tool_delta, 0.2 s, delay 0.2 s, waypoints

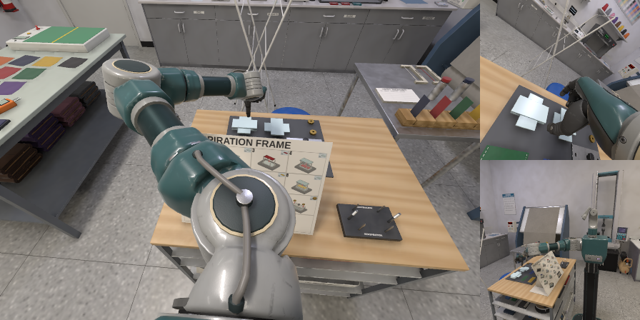R 42 489 689, 3 98 20, 20 -20 96, 46, tips 15 5 124, 15 88 126, 6 44 74, -10 40 66, -22 39 59. Base. Head -86 50. Camera 643, 0 77 64, 100 0 0

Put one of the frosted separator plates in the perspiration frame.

R530518566520499487501t500500500i500500500m500500500r500500500l500500500 B499501500 E501500
